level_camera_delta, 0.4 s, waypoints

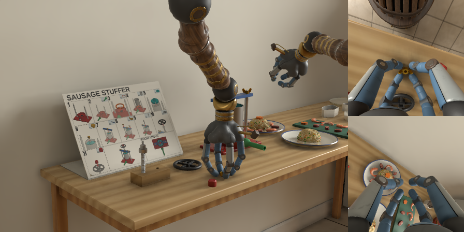R 455 342 2124, -31 61 73, 90 -8 44, 28, tips 0 -24 179, 24 0 179, 0 24 179, -23 0 179. L 167 573 1579, 0 100 0, 23 0 -97, 31, tips 0 25 179, 26 0 179, 0 -26 179, -25 0 179. Base. Camera 591, 0 24 97, 100 0 0

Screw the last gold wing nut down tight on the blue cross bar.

R499501500500500500499t500500500m500500500r500500500 L500502500500500500490t500495500i495500500m500505500r505500500 B500500499
